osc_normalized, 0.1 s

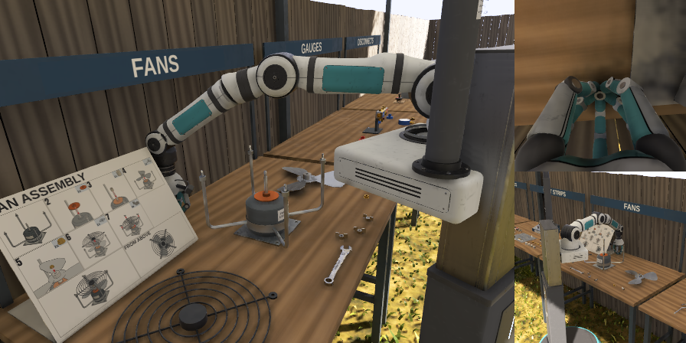R 631 442 19, 0 0 -100, 59 81 0, 12, tips 0 -15 145, 13 -5 145, 8 11 145, -8 12 145, -13 -4 145. Base. Camera -349 757 526, 78 -51 -35, -57 -82 -6

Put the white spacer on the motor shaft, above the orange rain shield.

[0.000, 0.000, 0.000, 0.000, 0.000, 0.000, 0.99, 0.000, 0.000, 0.000, 0.000, 0.000, 0.000, 0.000, 0.000, 0.000, 0.000, 0.000, 0.000, 0.000, 0.000, 0.000, 0.000, 0.000, 0.000]
